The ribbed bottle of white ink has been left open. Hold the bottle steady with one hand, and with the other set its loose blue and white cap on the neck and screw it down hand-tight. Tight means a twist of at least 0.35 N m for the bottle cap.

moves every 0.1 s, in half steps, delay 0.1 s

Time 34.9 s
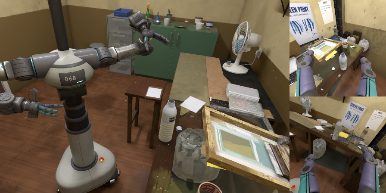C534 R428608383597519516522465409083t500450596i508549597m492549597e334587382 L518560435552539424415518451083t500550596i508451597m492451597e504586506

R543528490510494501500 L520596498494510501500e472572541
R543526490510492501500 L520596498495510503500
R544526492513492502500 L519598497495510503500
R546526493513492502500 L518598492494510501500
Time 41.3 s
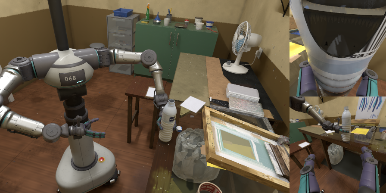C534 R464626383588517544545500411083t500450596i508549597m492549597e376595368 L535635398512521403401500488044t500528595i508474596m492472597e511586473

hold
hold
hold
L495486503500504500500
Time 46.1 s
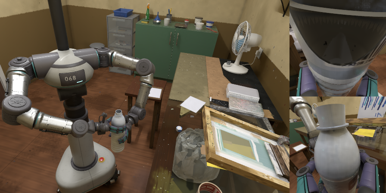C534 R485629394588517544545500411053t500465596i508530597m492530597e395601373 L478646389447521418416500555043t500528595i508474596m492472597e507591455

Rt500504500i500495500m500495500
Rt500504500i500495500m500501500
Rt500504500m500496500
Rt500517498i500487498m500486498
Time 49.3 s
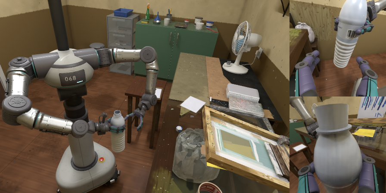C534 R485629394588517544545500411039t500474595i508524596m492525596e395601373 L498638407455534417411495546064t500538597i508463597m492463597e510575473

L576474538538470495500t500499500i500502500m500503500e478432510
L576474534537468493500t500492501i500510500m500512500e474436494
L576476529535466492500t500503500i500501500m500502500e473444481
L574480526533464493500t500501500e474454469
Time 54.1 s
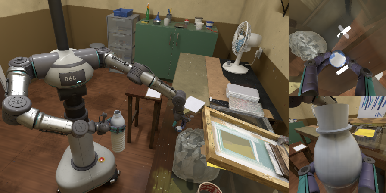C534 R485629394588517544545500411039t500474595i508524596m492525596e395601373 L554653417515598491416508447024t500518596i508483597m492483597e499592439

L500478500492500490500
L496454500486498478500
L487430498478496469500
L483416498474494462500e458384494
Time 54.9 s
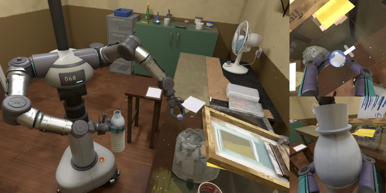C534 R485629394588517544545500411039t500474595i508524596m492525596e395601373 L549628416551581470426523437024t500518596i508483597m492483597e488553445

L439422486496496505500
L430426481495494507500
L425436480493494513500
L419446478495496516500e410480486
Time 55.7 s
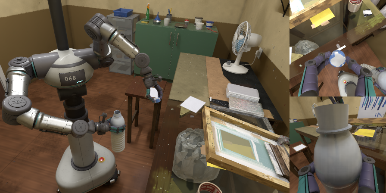C534 R485629394588517544545500411039t500474595i508524596m492525596e395601373 L515603407537587469428507431024t500518596i508483597m492483597e451541440

L405488473503494519500e461482528
L403496474504494516500e467482532
L403504474503496514500e473486529
L403508474503496510500e476490522
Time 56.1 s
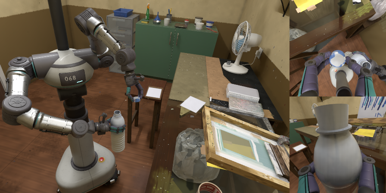C534 R485629394588517544545500411039t500474595i508524596m492525596e395601373 L493601402526593473430500429024t500518596i508483597m492483597e443538446

L414510477504494507500e481494515
L436510483e489498509
L460508490e496500505
L484504495
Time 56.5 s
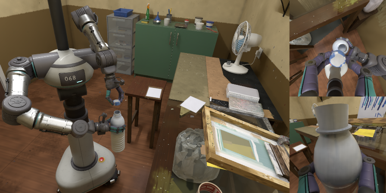C534 R485629394588517544545500411039t500474595i508524596m492525596e395601373 L477604397523594476432498427024t500518596i508483597m492483597e440537449

hold
hold
hold
L515512490501498502500
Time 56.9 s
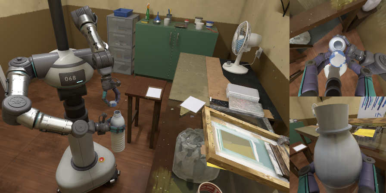C534 R485629394588517544545500411039t500474595i508524596m492525596e395601373 L476604397523594476432498427024t500518596i508483597m492483597e440537449

L528522480e538508474
L523520483e536506482
L511514491e522504490
L504510495e512502493
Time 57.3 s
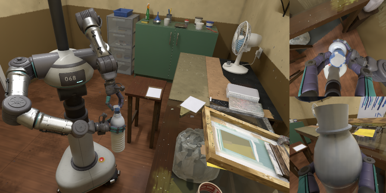C534 R485629394588517544545500411039t500474595i508524596m492525596e395601373 L480608394523595477433498426024t500518596i508483597m492483597e446538445

L502506495e509502495
L502502495503498501500e509502495
L501500497508500502500e512504493
L501502497517500506500
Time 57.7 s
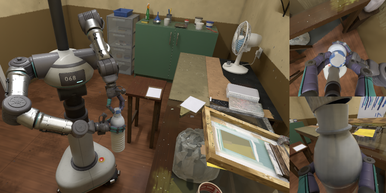C534 R485629394588517544545500411039t500474595i508524596m492525596e395601373 L481609392522595479433499426024t500518596i508483597m492483597e449539443

L501506497525500509500e528514480
L499508498523500508500
L500508500515500506500
L499504503
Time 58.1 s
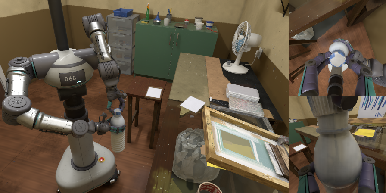C534 R485629394588517544545500411039t500474595i508524596m492525596e395601373 L481611392517598494433507426024t500518596i508483597m492483597e453542439

Le507500501
hold
hold
L500502500502544499500t500487496i500510497m500510497e534492516
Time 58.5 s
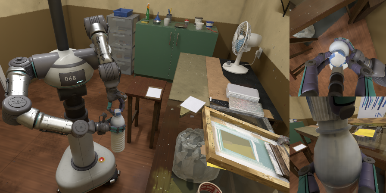C534 R485629394588517544545500411039t500474595i508524596m492525596e395601373 L481611392516599495433508427024t500518596i508483597m492483597e454542439

L501502502502590499500t500486495
L502502503500606500500
L501500502500606500500i500511497
L501500502500606500500t500486495
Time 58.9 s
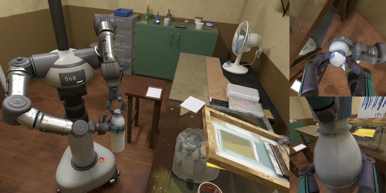C534 R485629394588517544545500411039t500474595i508524596m492525596e395601373 L481611392511599487402508482024t500518596i508483597m492483597e467540445

L503500501500606500500
L503502501500606500500
L502502499500606500500
L502500499500606500500
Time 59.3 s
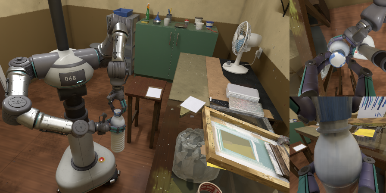C534 R485629394588517544545500411039t500474595i508524596m492525596e395601373 L481611392498599483420508559024t500518596i508483597m492483597e481544449

L502500499500606500500
L502500499500606500500
L500502500500606500500
L499502498500606500500
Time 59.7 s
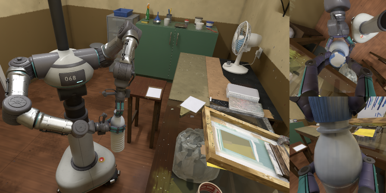C534 R485629394588517544545500411039t500474595i508524596m492525596e395601373 L481611392486599490488508599024t500518596i508483597m492483597e489552449

L499500498500606500500e520536482
L499500498500606500500
L499500498500606500500
L497500499500606500500
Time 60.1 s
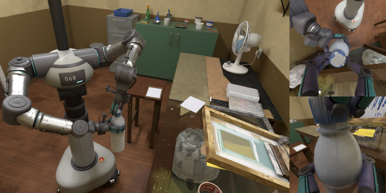C534 R485629394588517544545500411039t500474595i508524596m492525596e395601373 L481612392483599504563508577024t500518596i508483597m492483597e492558444

L497500499500606500500
L497500499500606500500
L497500499500606500500
L498500501500606500500e498514488
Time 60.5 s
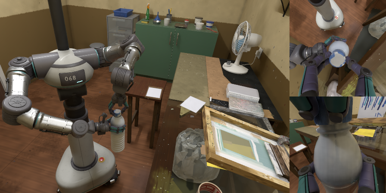C534 R485629394588517544545500411039t500474595i508524596m492525596e395601373 L481612392491599515599508507024t500518596i508483597m492483597e490561440

L498500501500606500500
L498500501500606500500
Rt500527492i500474490 L497500502500600500500
L497500502500562500500
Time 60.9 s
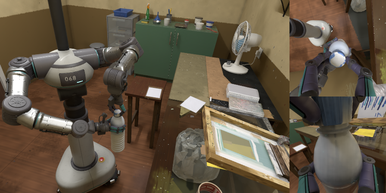C534 R485629394588517544545500411039t500474595i508523596m492525596e395601373 L481612392504598517574508433024t500518596i508483597m492483597e490563439

hold
L500500500500504500500
hold
hold
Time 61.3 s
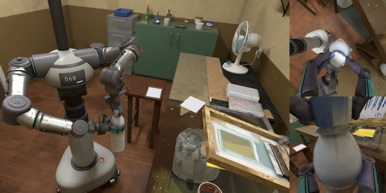C534 R485629394588517544545500411038t500474595i508523596m492525596e395601373 L481612392507598516560508421024t500518596i508483597m492483597e490563439

Lt500489497i500508497m500508498
Lt500496499i500503499m500503499
Lt500501500i500499500m500499500
hold
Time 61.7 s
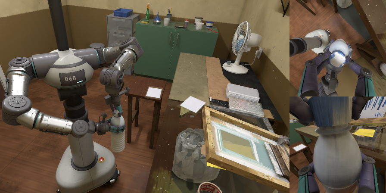C534 R485629394588517544545500411038t500474595i508523596m492525596e395601373 L481612392507598516560508421026t500519596i508482597m492482597e490563439

Lt500501500i500499500m500499500
Lt500501500
Lt500503500i500497500m500497500
Lt500504500i500496500m500495500
Lt500503500m500496500
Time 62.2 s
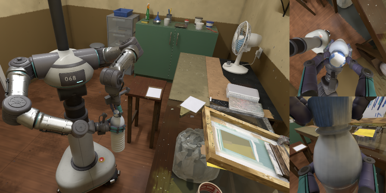C534 R485629394588517544545500411038t500474595i508523596m492525596e395601373 L481612392507598516560508421030t500521596i508480597m492480597e490563439

Li500497500m500498500
L498498501498492501500
L501498502496454500500
L503500501494412501500e507498508
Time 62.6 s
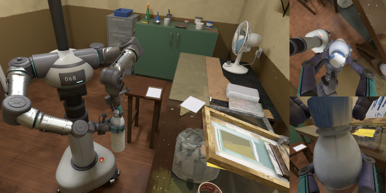C534 R485629394588517544545500411038t500474595i508523596m492525596e395601373 L480612392506599515566508425035t500524596i508477597m492477597e490562440

L500500500493394499500
L501500502493392499500
L501498502492392498500e508490518
L501498502494392497500
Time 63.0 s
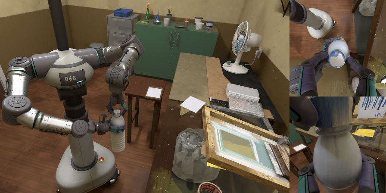C534 R485629394588517544545500411038t500474595i508523596m492525596e395601373 L481612392495599510600505495035t500524596i508477597m492477597e492560443

L501498502495392496500
L499498503496392493500
L497500504498392492500
L497500502498392492500e484476504
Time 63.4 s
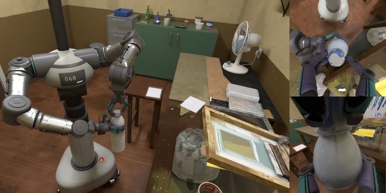C534 R485629394588517544545500411038t500474595i508523596m492525596e395601373 L481612392495600502572502570035t500524596i508477597m492477597e490555445

L498498501501392493500
L498498501502398495500t500499500i500502500m500502500
L498500501500438496500t500495500i500505500m500505500
L498500501499480498500i500505500
